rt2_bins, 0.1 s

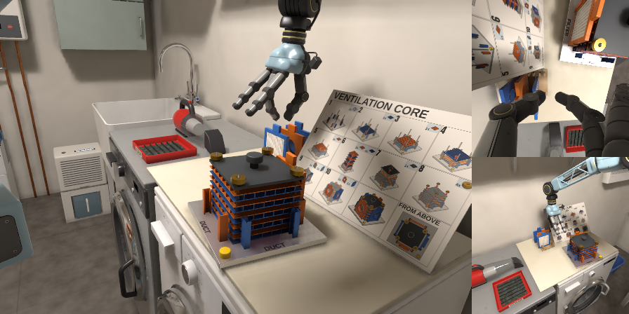R 801 -81 219, -8 3 -100, -92 37 8, 17, tips 0 -21 176, 30 120 161, 0 19 178, -30 124 157. Base. Camera 91 -519 402, 71 60 -36, 65 -76 3

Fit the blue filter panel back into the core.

0 137 136 126 128 128 129 226 128 128 128 128 128 128 128 128 128 128 128 128 128 128 128
